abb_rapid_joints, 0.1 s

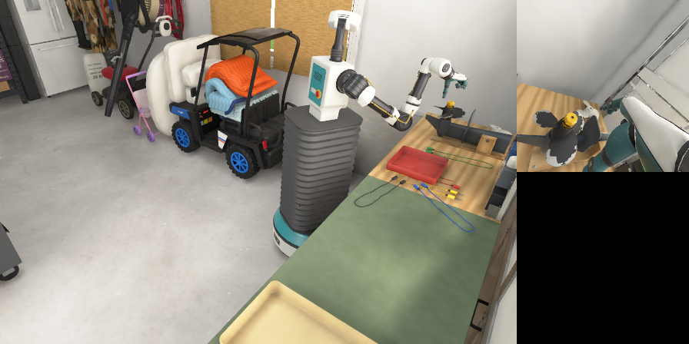R joints 52 12 114 13 -106 5, 576 -278 1137, 32 1 -95, 95 0 32, 96, tips 15 -12 123, 23 106 124, 6 106 125, -10 40 66, -21 39 60. Torso joints 310. Base. Camera -982 -1558 1784, 29 78 -55, 94 -34 0
MoveAbsJ [51.9,12.1,114.4,12.9,-106.2,5.2], vmax, fine, tool0;
g_MoveTo 96.0;
Set_thumb [15.0,-12.3,123.0];
Set_index [23.2,105.5,124.3];
Set_middle [6.1,106.3,125.3];
Set_ring [-9.7,40.5,66.4];
Set_little [-21.5,38.9,59.5];
Set_torso [310.1];
Set_base [0.0,0.0,0.0];

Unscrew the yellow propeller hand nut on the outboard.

MoveAbsJ [53.9,3.7,105.4,3.6,-98.9,0.7], vmax, fine, tool0;
Set_thumb [14.9,-12.0,123.1];
Set_index [22.6,105.6,124.3];
Set_middle [5.4,106.3,125.3];
Set_ring [-9.7,40.6,66.5];
Set_little [-20.5,38.4,60.1];
Set_base [0.1,0.0,0.0];
